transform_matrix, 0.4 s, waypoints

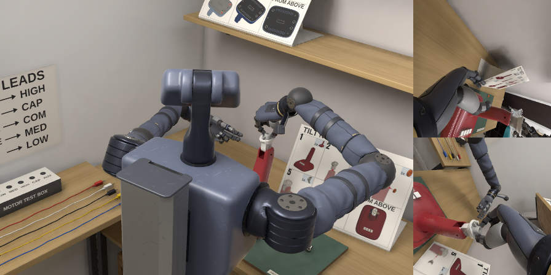R 585 77 318, 47 7 -88, -7 100 4, 8, tips 15 31 124, 15 62 125, 7 45 62, -10 43 56, -22 42 51. L 678 244 224, -19 -98 1, -69 14 71, 42, tips 15 -18 124, 23 -75 125, 6 -75 125, -10 -40 66, -22 -39 60. Base. Camera -828 -550 1110, 75 46 -47, 54 -84 5
right matrix: -0.880 -0.072 0.470 0.585 -0.044 0.997 0.071 0.077 -0.473 0.042 -0.880 0.318; gripper: 0.008; thumb: 0.015 0.031 0.124; index: 0.015 0.062 0.125; middle: 0.007 0.045 0.062; ring: -0.010 0.043 0.056; little: -0.022 0.042 0.051
left matrix: 0.702 -0.687 -0.188 0.678 -0.130 0.135 -0.982 0.244 0.700 0.714 0.005 0.224; gripper: 0.042; thumb: 0.015 -0.018 0.124; index: 0.023 -0.075 0.125; middle: 0.006 -0.075 0.125; ring: -0.010 -0.040 0.066; little: -0.022 -0.039 0.060
base: 0.000 0.000 0.000

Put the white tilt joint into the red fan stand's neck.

right matrix: -0.877 -0.064 0.477 0.585 -0.038 0.997 0.063 0.077 -0.480 0.037 -0.877 0.310; gripper: 0.000; thumb: 0.016 0.039 0.122; index: 0.016 0.054 0.123; middle: 0.007 0.045 0.063; little: -0.021 0.041 0.051
left matrix: 0.702 -0.687 -0.188 0.677 -0.131 0.135 -0.982 0.244 0.700 0.714 0.005 0.225; middle: 0.006 -0.076 0.125; ring: -0.011 -0.040 0.066; little: -0.021 -0.039 0.060
